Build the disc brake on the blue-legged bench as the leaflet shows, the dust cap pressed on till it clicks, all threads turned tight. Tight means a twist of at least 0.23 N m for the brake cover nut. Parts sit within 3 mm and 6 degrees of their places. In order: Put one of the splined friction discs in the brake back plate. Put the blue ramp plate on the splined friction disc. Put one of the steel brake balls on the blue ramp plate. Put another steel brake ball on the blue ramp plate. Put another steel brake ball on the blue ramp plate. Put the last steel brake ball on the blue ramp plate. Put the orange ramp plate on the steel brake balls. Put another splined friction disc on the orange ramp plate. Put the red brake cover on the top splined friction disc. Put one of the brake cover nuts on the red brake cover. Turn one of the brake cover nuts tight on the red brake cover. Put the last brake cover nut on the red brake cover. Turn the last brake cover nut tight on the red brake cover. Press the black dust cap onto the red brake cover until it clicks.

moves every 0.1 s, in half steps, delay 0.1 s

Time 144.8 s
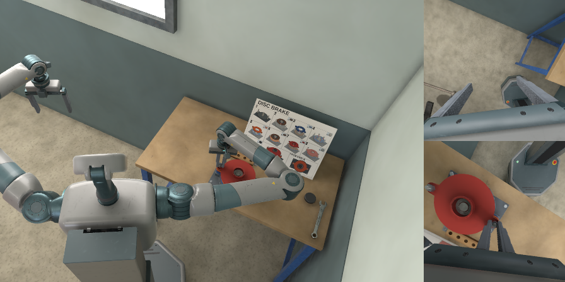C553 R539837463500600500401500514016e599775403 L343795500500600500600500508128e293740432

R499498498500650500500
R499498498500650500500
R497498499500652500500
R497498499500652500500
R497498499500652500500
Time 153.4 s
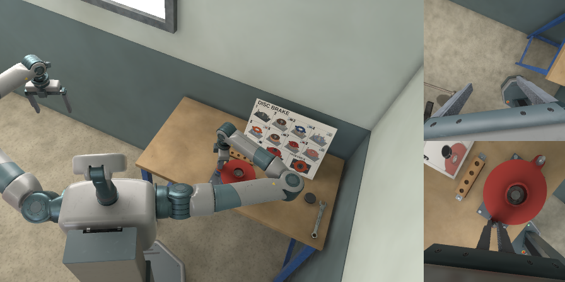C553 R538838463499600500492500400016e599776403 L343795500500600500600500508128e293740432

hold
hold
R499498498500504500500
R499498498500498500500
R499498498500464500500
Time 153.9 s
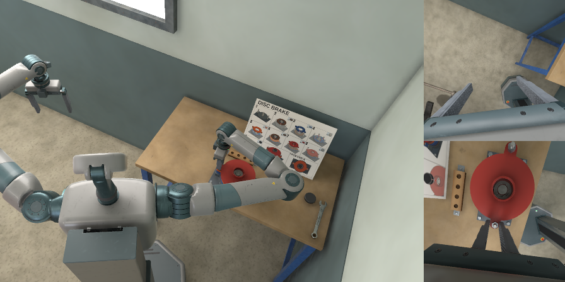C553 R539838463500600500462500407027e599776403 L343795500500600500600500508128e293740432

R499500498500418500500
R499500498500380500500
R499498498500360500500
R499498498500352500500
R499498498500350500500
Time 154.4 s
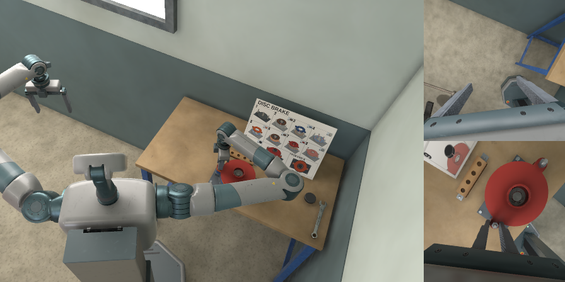C553 R539838463500600500515500401027e599776403 L343795500500600500600500508128e293740432

R499498498501348502500e499494503 Le504500503
R499498498501348502500
R499496498501346502500
R500496496500342500500
R500498496500344500500
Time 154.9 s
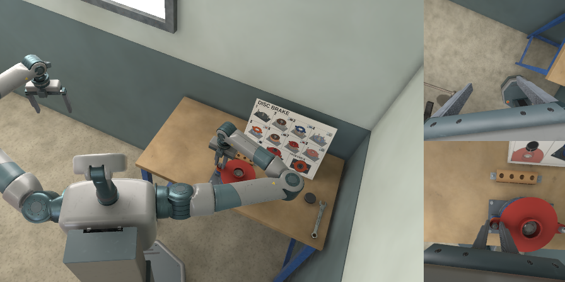C553 R539838463499600500592501461027e599775403 L343795500500600500600500508128e293740432

R501498497500346500500
R499498498500348500500
R499498498500348500500
R499498498500350500500
R499498498500350500500
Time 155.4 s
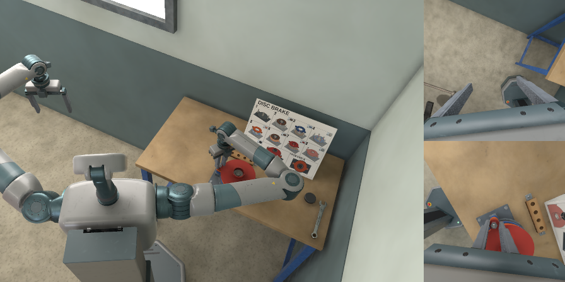C553 R539838463500600500579500561027e599776404 L343795500500600500600500508128e293740432

R499498498500350500500
R499498498500348500500
R499500498500348500500
R499500498500348500500
R499498498500348500500
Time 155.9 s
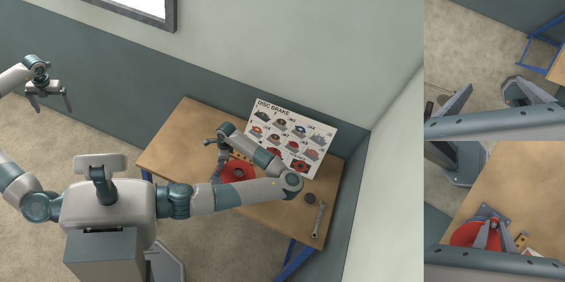C553 R539838463500600500478500598027e599776404 L343795500500600500600500508128e293740432

R499498498500348500500
R499498498500348500500
R501498497500350500500
R501498497500350500500
R499498498500378500500
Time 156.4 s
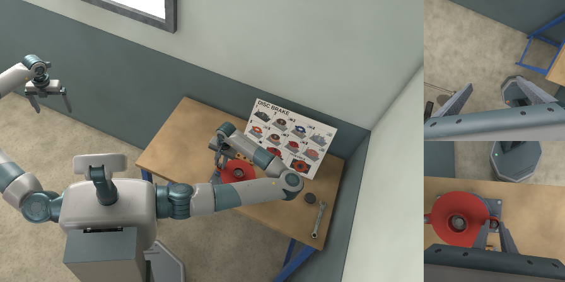C553 R539838463500600500408500540027e599776403 L343795500500600500600500508128e293740432

R499498498500422500481
hold
hold
hold
hold
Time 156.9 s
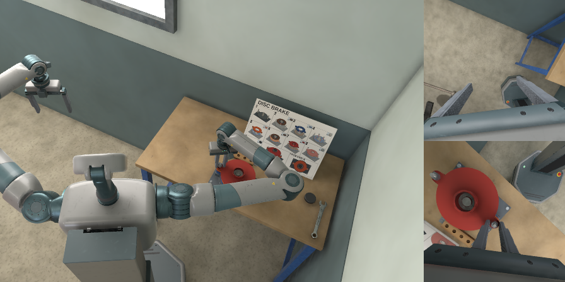C553 R539838463500600500401500487027e599776403 L343795500500600500600500508128e293740432

hold
hold
hold
R499498498499546498500
R499498498499592498500
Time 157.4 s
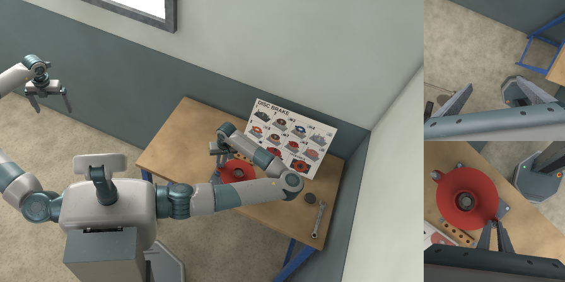C553 R539838463500600500401500486016e599776403 L343795500500600500600500508128e293740432

R499498498499630498500
R499498498500644500500
R498498497500648500500
R498498497500650500500
R496498497500650500500
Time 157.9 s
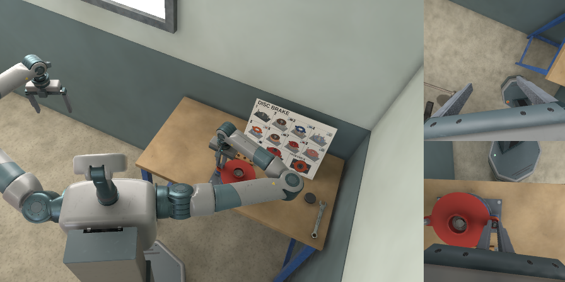C553 R539838463500600500420500560016e599776404 L343795500500600500600500508128e293740432

R496498497500652500500
R497498499500652500500
R496498500500652500500
R496498500500652500500
R497498502500650500500
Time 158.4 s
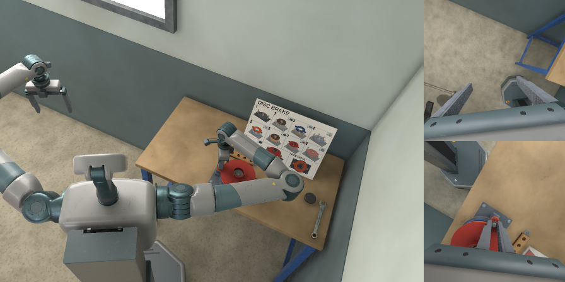C553 R539838463500600499522501598016e599776403 L343795500500600500600500508128e293740432

R497498502502650499500
R497498502502652499500
R497498504502652499500
R497498504502652499500
R497498504502652499500
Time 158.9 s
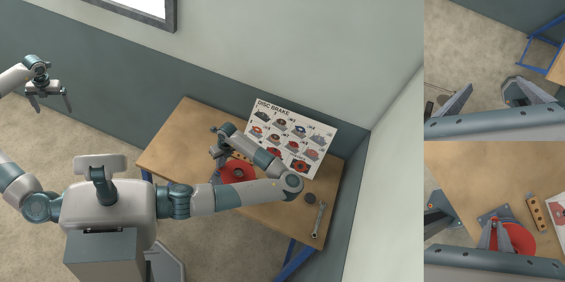C553 R539838462499600499595501531016e599777403 L343795500500600500600500508128e293740432

R498498505502652499500
R500498504502652499500
R500498504501652497500
R500498504501652497500
R500498504501652497500
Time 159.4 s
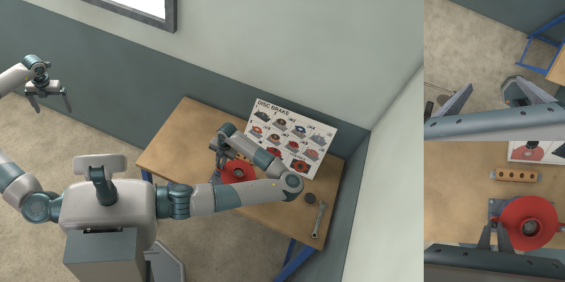C553 R538838462499600500581501442016e599777403 L343795500500600500600500508128e293740432

R502498503501650497500
R502498503501650497500e498496505 Le501502502
R502498503501648497500
R503498501501616497500
R503498501501572497511
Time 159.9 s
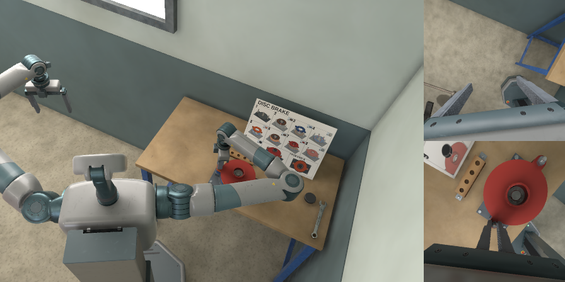C553 R538838463499600500493500400016e599776403 L343795500500600500600500508128e293740432

hold
hold
hold
R499498498500498500500
R499498498500464500500
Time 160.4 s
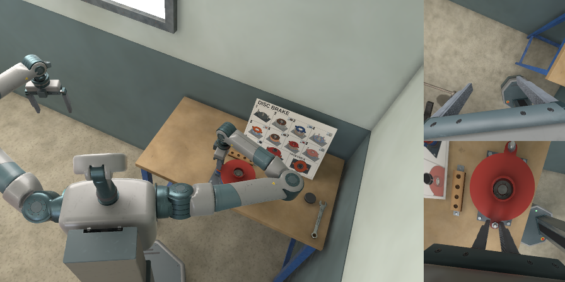C553 R539838463500600500462500407027e599776403 L343795500500600500600500508128e293740432

R499498498500418500500
R499498498500380500500
R499498498500360500500
R499498498500352500500
R498498497500350500500
